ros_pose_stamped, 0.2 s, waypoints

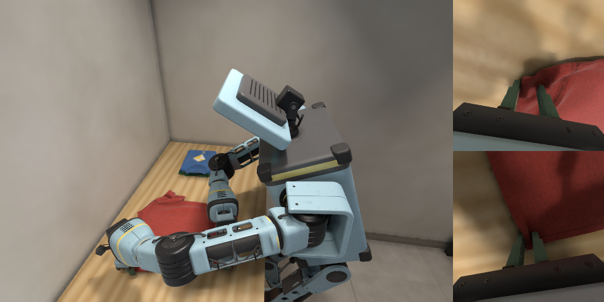R 270 166 794, -1 -6 -100, -1 -100 6, 16. L 619 225 795, 1 -5 -100, 10 -99 5, 35. Base. Camera 205 697 1650, 11 -84 -54, -99 -14 1
right_pose: {position: {x: 0.2701, y: 0.1665, z: 0.7937}, orientation: {x: 1.000, y: -0.003, z: -0.003, w: 0.028}}
right_gripper: {position: 0.0165}
left_pose: {position: {x: 0.6187, y: 0.2252, z: 0.7950}, orientation: {x: 0.999, y: 0.048, z: 0.003, w: 0.023}}
left_gripper: {position: 0.0347}
base: {forward: 0.0000, left: 0.0000, turn_left: 0.000}

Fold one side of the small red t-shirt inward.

right_pose: {position: {x: 0.2711, y: 0.1629, z: 0.7916}, orientation: {x: 1.000, y: -0.004, z: -0.004, w: 0.027}}
right_gripper: {position: 0.0002}
left_pose: {position: {x: 0.6187, y: 0.2214, z: 0.7920}, orientation: {x: 0.999, y: 0.048, z: 0.002, w: 0.020}}
left_gripper: {position: 0.0014}
base: {forward: -0.0002, left: 0.0000, turn_left: 0.000}
